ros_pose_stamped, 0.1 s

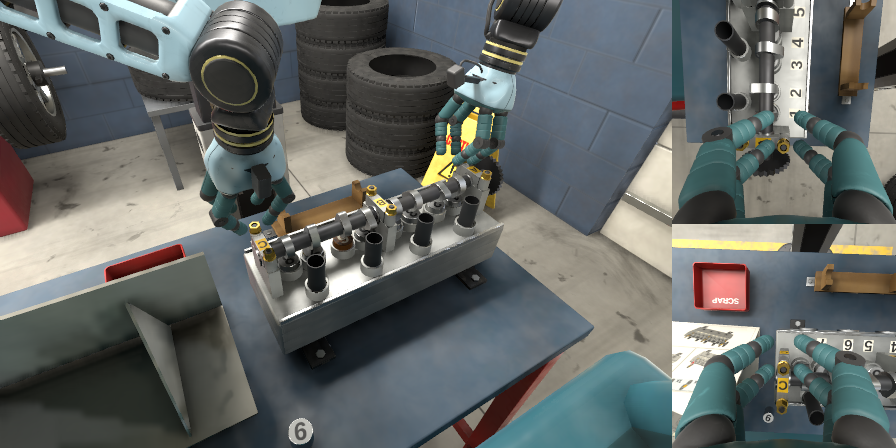R 410 -117 195, -29 -2 -96, -6 100 -1, 20, tips 19 -18 131, 19 18 131, -19 19 131, -19 -19 131. L 423 231 194, 1 -29 -96, -100 -3 0, 20, tips 19 18 131, 19 -18 131, -19 -18 131, -19 19 131. Base. Camera 800 -191 509, -66 35 -66, 47 89 0
right_pose: {position: {x: 0.4104, y: -0.1174, z: 0.1954}, orientation: {x: 0.029, y: -0.989, z: 0.008, w: 0.146}}
right_gripper: {position: 0.0199}
right_thumb: {thumb_x: 0.0186, thumb_y: -0.0179, thumb_z: 0.1309}
right_index: {index_x: 0.0186, index_y: 0.0182, index_z: 0.1312}
right_middle: {middle_x: -0.0186, middle_y: 0.0188, middle_z: 0.1314}
right_ring: {ring_x: -0.0186, ring_y: -0.0186, ring_z: 0.1308}
left_pose: {position: {x: 0.4230, y: 0.2313, z: 0.1942}, orientation: {x: 0.710, y: -0.689, z: 0.107, w: 0.101}}
left_gripper: {position: 0.0198}
left_thumb: {thumb_x: 0.0186, thumb_y: 0.0180, thumb_z: 0.1310}
left_index: {index_x: 0.0186, index_y: -0.0180, index_z: 0.1309}
left_middle: {middle_x: -0.0186, middle_y: -0.0181, middle_z: 0.1309}
left_ring: {ring_x: -0.0186, ring_y: 0.0186, ring_z: 0.1310}
base: {forward: 0.0000, left: 0.0000, turn_left: 0.000}

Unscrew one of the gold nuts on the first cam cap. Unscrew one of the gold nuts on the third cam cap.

right_pose: {position: {x: 0.4106, y: -0.1159, z: 0.1931}, orientation: {x: -0.022, y: -0.989, z: -0.004, w: 0.147}}
right_gripper: {position: 0.0198}
right_thumb: {thumb_x: 0.0186, thumb_y: -0.0187, thumb_z: 0.1308}
right_index: {index_x: 0.0186, index_y: 0.0187, index_z: 0.1309}
right_middle: {middle_x: -0.0186, middle_y: 0.0187, middle_z: 0.1315}
left_pose: {position: {x: 0.4218, y: 0.2308, z: 0.1923}, orientation: {x: 0.673, y: -0.725, z: 0.101, w: 0.107}}
left_gripper: {position: 0.0200}
left_thumb: {thumb_x: 0.0186, thumb_y: 0.0181, thumb_z: 0.1310}
left_index: {index_x: 0.0186, index_y: -0.0189, index_z: 0.1311}
left_middle: {middle_x: -0.0186, middle_y: -0.0175, middle_z: 0.1310}
left_ring: {ring_x: -0.0186, ring_y: 0.0187, ring_z: 0.1309}
base: {forward: -0.0001, left: 0.0000, turn_left: 0.000}
